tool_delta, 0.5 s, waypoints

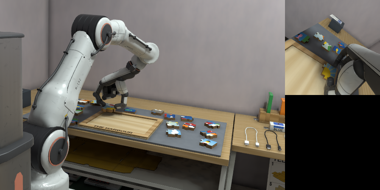R -111 395 1331, -2 100 -2, -95 -2 31, 23, tips 24 37 155, 24 98 157, 9 64 89, -14 61 79, -31 60 72. Base. Camera 434, 2 24 97, 100 -8 0

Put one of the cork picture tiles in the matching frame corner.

R501500509500501498485t501514495i502486495m500499500r500500499l501500501 B500500500
